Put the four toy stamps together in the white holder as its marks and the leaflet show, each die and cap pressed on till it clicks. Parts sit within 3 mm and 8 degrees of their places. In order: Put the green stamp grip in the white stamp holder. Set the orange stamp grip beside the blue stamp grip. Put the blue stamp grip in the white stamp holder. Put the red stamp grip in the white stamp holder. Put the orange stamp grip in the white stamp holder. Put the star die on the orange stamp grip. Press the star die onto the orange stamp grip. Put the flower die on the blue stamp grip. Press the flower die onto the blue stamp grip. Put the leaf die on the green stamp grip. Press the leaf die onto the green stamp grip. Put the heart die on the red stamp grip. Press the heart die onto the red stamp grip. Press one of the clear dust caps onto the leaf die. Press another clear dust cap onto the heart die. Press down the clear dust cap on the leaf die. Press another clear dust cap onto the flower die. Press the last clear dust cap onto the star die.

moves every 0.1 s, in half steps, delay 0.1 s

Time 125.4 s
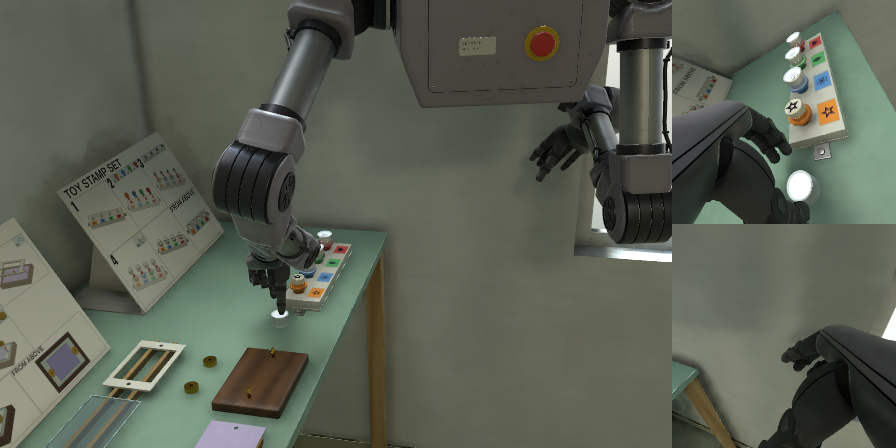C524 R602638622443581511521501598096t515488623i526605624m505606625r484606622l460602603e611620515 L465683572501600500515500401051t515487624i523421625m505420625r489460566l473462559e469589481

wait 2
L500500500
hold
L500504500500498500500t500498500i500502500m500502500
L500516500500490500500t500495500i500505500m500505500
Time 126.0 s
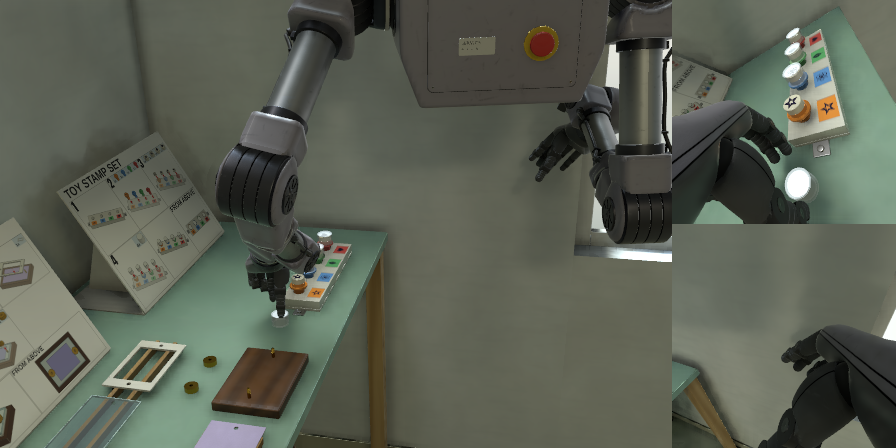C524 R602638622443581511521501598096t515488623i526605624m505606625r484606622l460602603e611620515 L465684572500600500515500401051t515486624i523421625m505420625r489460566l473462559e470590481

L500530500500482500500m500505500
L502532500500486500500t500495500i500505500m500505500
L502526500500494500500t500496500i500505500m500505500
L500514500i500505500m500505500
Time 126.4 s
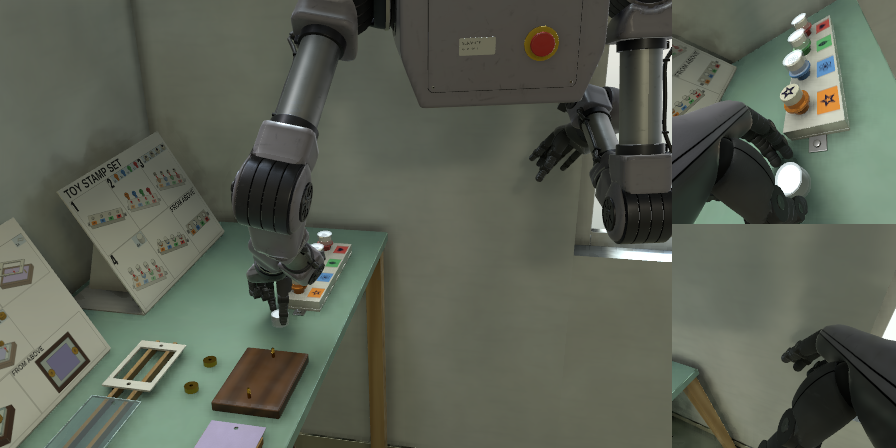C524 R602638622443581511521501598096t515488623i526605624m505606625r484606622l460602603e611620515 L465689572500600500524500403040t515481624i523426625m505426625r489460566l473462559e474594482

Lt500497500i500505500m500505500
L500500500t500496500i500505500m500505500
Li500505500m500505500
Lt500501500i499505500m500505500
